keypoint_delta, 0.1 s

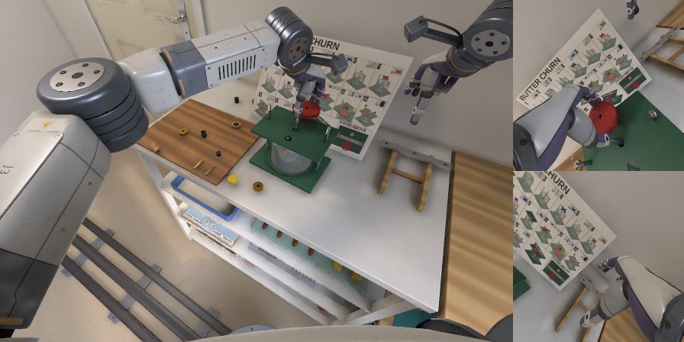R 358 300 445, 0 100 0, 36 0 93, 96, tips 15 -13 123, 24 106 124, 6 106 125, -10 40 66, -21 39 60. L 132 354 511, 0 100 0, -64 0 -77, 64, tips 14 -9 124, 24 -88 125, 7 -88 125, -10 -43 56, -22 -42 51. Base. Head -6 51. Camera 531, 0 77 64, 100 0 0

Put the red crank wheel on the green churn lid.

R500500500t500501500i500499500m500500500r500500499l500500500 L499502499510500512492500489t501484499i499508500m500508499r500500500l501500500 B500500500
